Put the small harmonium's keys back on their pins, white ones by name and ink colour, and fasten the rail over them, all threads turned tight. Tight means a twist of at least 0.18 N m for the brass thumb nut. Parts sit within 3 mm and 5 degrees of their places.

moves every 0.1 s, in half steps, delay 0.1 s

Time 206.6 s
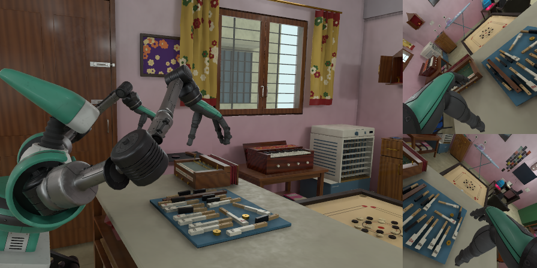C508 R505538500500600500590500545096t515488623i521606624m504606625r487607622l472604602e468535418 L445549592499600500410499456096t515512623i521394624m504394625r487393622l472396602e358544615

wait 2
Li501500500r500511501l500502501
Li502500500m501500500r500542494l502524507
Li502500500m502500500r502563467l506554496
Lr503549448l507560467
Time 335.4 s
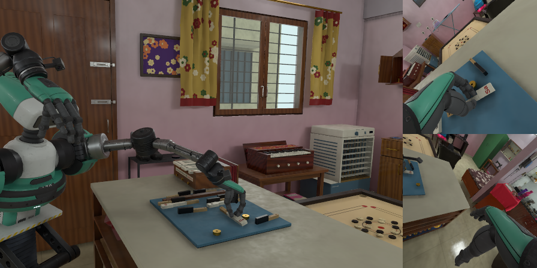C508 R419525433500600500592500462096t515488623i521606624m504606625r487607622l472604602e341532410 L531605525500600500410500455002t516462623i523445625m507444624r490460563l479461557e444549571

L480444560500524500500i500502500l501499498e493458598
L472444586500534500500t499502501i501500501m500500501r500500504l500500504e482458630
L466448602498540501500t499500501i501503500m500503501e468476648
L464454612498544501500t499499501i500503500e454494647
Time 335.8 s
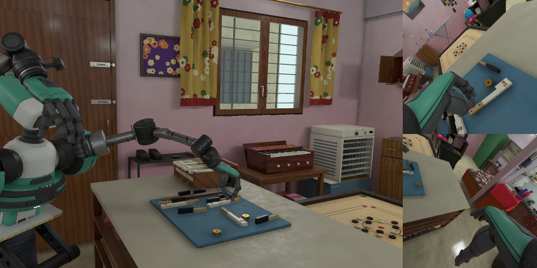C508 R419525433500600500592500462096t515488623i521606624m504606625r487607622l472604602e341532410 L526595538501600500404501473001t515462624i524446625m507445625r491460564l479461558e442543588

L463458615498546501500t500497500m500504500e447508636
L468472601498542501500t500496500e448520611
L483482557498524501500t500499500m500501500
Lt501495498i499503499m499503499r500500498l500500498
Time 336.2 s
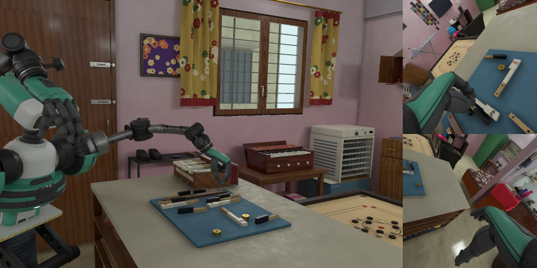C508 R419525434500600500592500462096t515488623i521606624m504606625r487607622l472604602e341533410 L520588559501600498400501503000t515460624i524449625m507448625r491460566l479461560e432544616

Lt501495498i499504499r500500497
Ll501500497
Lt500497499i500502499m500501499r499500497
Ll500499498
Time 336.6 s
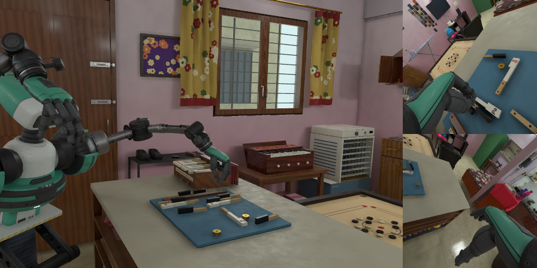C508 R419525433500600500592500462096t515488623i521606624m504606625r487607622l472604602e341532410 L519588560500600498400500504000t515459624i524450625m506450625r491460563l479461557e431544618

L499498498
L504496480500494500500t501500500i500498500m500498500r500499500
L510498460500486500500t500506501i501492501m500492501r500500502l500500502
L519510436502478499500t500510501i500489501m500488501r500501503
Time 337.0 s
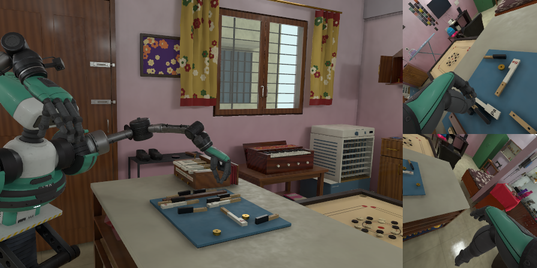C508 R419525434500600500592500462096t515488623i521606624m504606625r487607622l472604602e341532410 L520587557500600498400500501000t515459624i524449625m506448625r490459562l478460556e431544617

L524526420502472499500t500510500i500489500r500501503
L528540405502466499500t500506500m500495500r500500502l500500502
L529546398502464499500r500500502e539502371
L526544406500468500500
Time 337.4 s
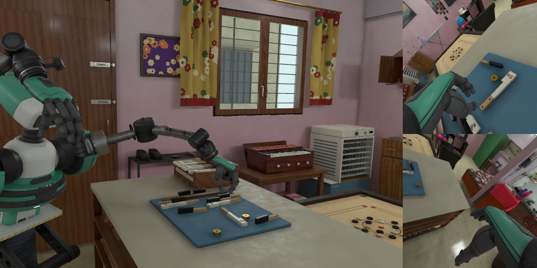C508 R419525434500600500592500462096t515488623i521606624m504606625r487607622l472604602e341532410 L525594540500600499402500479017t515470624i524437625m506437626r490460565l478460559e439543600

L522536421500472500500r500500501l501501501
L515526442500478500500
L508516461502486499500
L505506482
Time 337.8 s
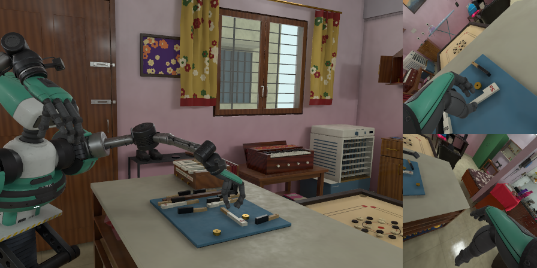C508 R419525433500600500592500462096t515488623i521606624m504606625r487607622l472604602e341532410 L530601524499600500408499461019t515470624i524436625m506437625r490460566l479461560e444547573

L502500495499498498500
hold
hold
hold
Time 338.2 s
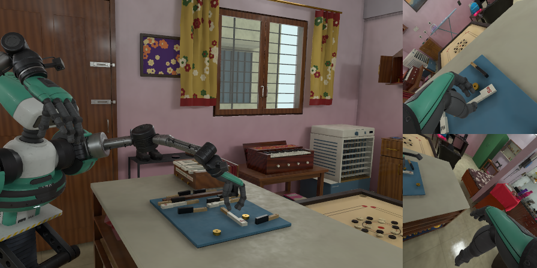C508 R419525434500600500592500462096t515488623i521606624m504606625r487607622l472604602e341532410 L530601523500600500408500460019t515470624i524436625m506437625r490460566l479461560e444547572

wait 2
L504510503
L504522505
R500500500 L504528503
L503526501
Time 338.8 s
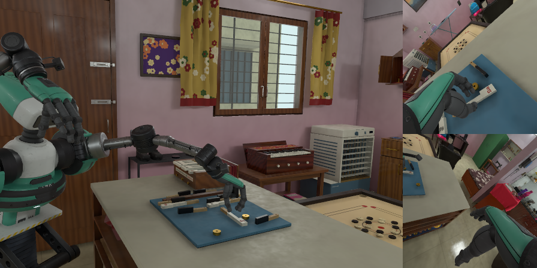C508 R419525434500600500592500462096t515488623i521606624m504606625r487607622l472604602e341532410 L530604524500600500408500460019t515470624i524436625m506437625r490460566l479461560e444549572

L503522501
L500520500t500497500i500502500m500503500
L500512500t500494500i500504500m500505500
Li500504500m500505500
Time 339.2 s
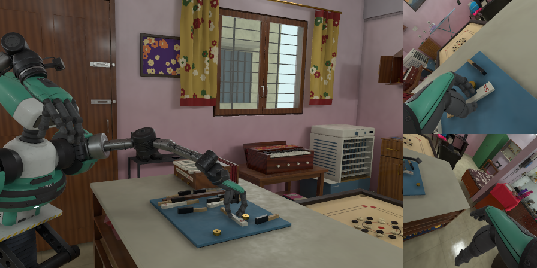C508 R419525433500600500592500462096t515488623i521606624m504606625r487607622l472604602e341532410 L531609524500600500408500460017t515470624i524437625m506437625r490460566l479461560e444551571

Lt500495500i500505500m500506500
Lt500500499i499505500m500500499
Lt500496499i499501500m500502499
Lt501491497i499501499m500503498r500499498l500499498
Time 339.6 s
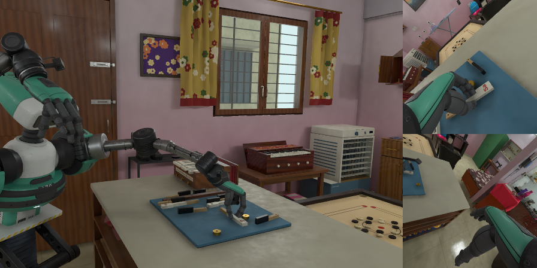C508 R419525433500600500592500462096t515488623i521606624m504606625r487607622l472604602e341532410 L531609524500600500408500460010t515467625i524441626m506441626r490460566l479461560e444551571

Lt501491498r500500497l501500497
L498496501i500502499m500504498r500500497l501500497
L496480506500502500500t500494498r500500497l500500497
L496464515500506500500r500500497e498476523
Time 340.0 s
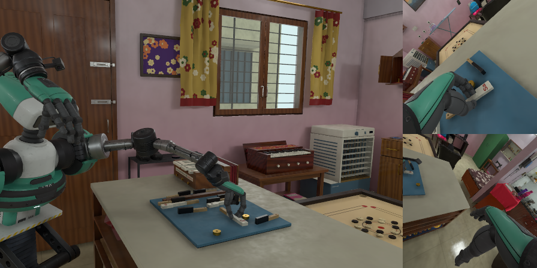C508 R419525433500600500592500462096t515488623i521606624m504606625r487607622l472604602e341532410 L531609524500600500408500460009t515465624i524440625m506441625r490460563l479461557e444551572

L488452536500514500500e493464561
L478448561500524500500m500504499r500499498l500499498e489462598
L473448588500534500500e479470629
L467448604498540501500e466484644
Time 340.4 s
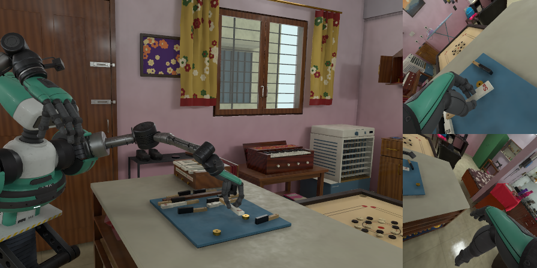C508 R419525433500600500592500462096t515488623i521606624m504606625r487607622l472604602e341532410 L528599533501600500404500472009t515466624i524440625m507441626r490460560l478460554e442543591

L464458612498542501500r500499499e454502641
L464458612498542501500e442508631
L462466613498544501500e441520614
L463466615498546501500e436530603
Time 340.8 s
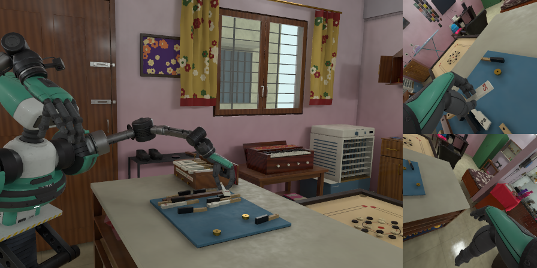C508 R419525434500600500592500462096t515488623i521606624m504606625r487607622l472604602e341532410 L520590556500600498400500502009t515466624i524440625m507441626r490459559l478460554e431545618

L462472617499546503500e437538587
L464470616499544503500e438534571
L462476617499544503500e445532557
L462478617499546503500
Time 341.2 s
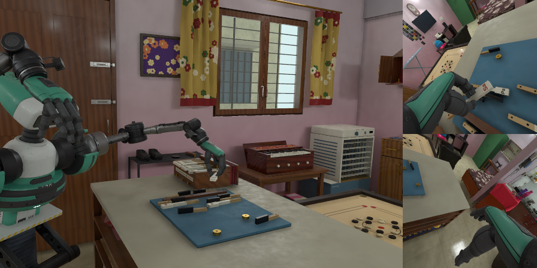C508 R419525434500600500592500462096t515488623i521606624m504606625r487607622l472604602e341532410 L514584577499600497405500531009t515466624i524440625m507441626r490458559l478460554e421551631

L462482617498546501500
L464486616498546501500
L462490617499546503500
L462494617500548504500
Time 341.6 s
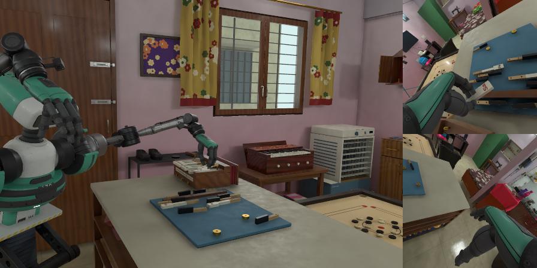C508 R419525434500600500592500462096t515488623i521606624m504606625r487607622l472604602e341532410 L506581602498600496420501560009t515466624i524440625m507441626r490458559l478460554e411556640

L463502615500546504500
L465508609501544502500
L470518596501538502500
L476524575501530502500
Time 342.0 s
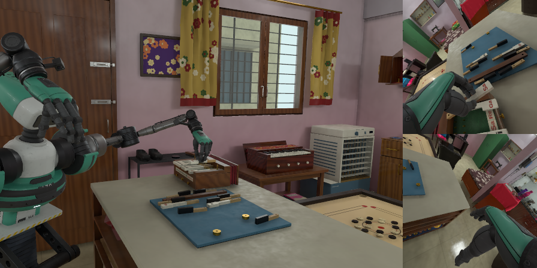C508 R419525434500600500592500462096t515488623i521606624m504606625r487607622l472604602e341532410 L497581629496600496446501584009t515466624i524440625m507441626r490458559l478460554e411556640

L484526552502522504500
L491520533502514504500
L494512516503508501500
hold
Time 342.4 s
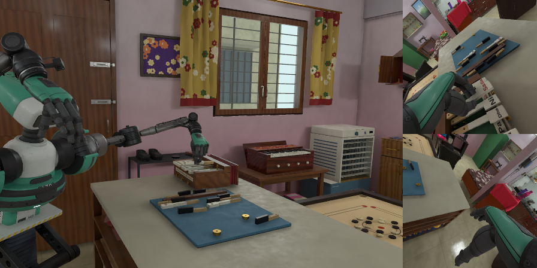C508 R419525434500600500592500462096t515488623i521606624m504606625r487607622l472604602e341532410 L494585638494600497458501591009t515466624i524440625m507441626r490458559l478460554e414556638

hold
hold
hold
hold
hold
